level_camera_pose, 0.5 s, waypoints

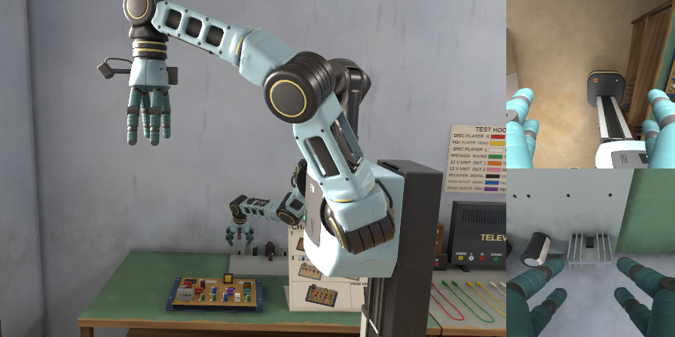R -40 623 1768, -1 86 51, -100 0 -1, 53, tips 18 -35 131, 19 34 131, -19 34 131, -19 -35 131. L -186 72 769, 0 100 0, -4 0 100, 112, tips 19 66 131, 19 -66 131, -19 -66 131, -19 66 131. Base. Camera 702, 1 17 99, 100 -3 0
R490656692499586551400500499053t500500500i500500500m500500500r500500500 L453518442500600500496500600112t500500500i500500500m500500500r500500500 B500500500

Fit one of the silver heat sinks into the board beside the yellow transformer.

R490660695499586551400500499053 L454518442
